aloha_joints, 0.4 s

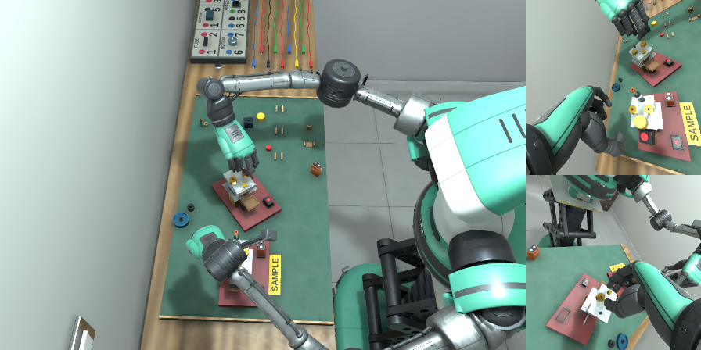R joints 107 30 -85 51 128 -109 -96, 555 -180 185, 1 0 -100, -61 79 0, 19, tips 15 29 124, 24 63 125, 6 63 125, -10 40 66, -22 39 59. L joints 88 29 -54 77 84 -81 -18, 605 76 182, 0 0 -100, -50 87 0, 38, tips 15 -10 114, 15 -83 115, 6 -43 74, -10 -41 66, -22 -39 60. Torso joints 217. Base. Camera 488 522 1157, 2 -57 -82, -100 -2 0
[1.538, 0.514, -0.949, 1.338, 1.470, -1.418, -0.318, 0.39, 0.015, -0.010, 0.114, 0.015, -0.083, 0.115, 0.006, -0.043, 0.074, -0.010, -0.041, 0.066, -0.022, -0.039, 0.060, 1.875, 0.527, -1.486, 0.890, 2.225, -1.898, -1.681, 0.20, 0.015, 0.029, 0.124, 0.024, 0.063, 0.125, 0.006, 0.063, 0.125, -0.010, 0.040, 0.066, -0.022, 0.039, 0.059, 0.217, 0.000, 0.000, 0.000]

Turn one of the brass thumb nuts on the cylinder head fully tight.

[1.538, 0.515, -0.948, 1.338, 1.471, -1.419, -0.319, 0.39, 0.015, -0.010, 0.114, 0.015, -0.082, 0.115, 0.006, -0.044, 0.074, -0.010, -0.041, 0.066, -0.021, -0.039, 0.060, 1.848, 0.524, -1.485, 0.895, 2.205, -1.911, -1.736, 0.19, 0.014, 0.030, 0.124, 0.025, 0.063, 0.125, 0.006, 0.063, 0.125, -0.010, 0.040, 0.066, -0.021, 0.040, 0.059, 0.217, 0.000, 0.000, 0.000]
